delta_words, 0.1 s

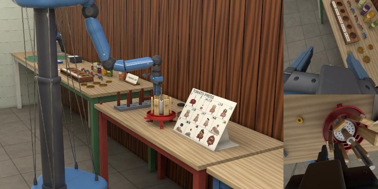R 98 715 2828, 0 100 0, 49 0 -87, 20. L -720 477 3564, -4 74 67, 100 0 6, 94. Base. Camera 1673, 0 25 97, 100 0 0

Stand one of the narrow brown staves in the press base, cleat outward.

R left 12 up 18 away 16 tipright 1 open 8 L right 0 B500500500
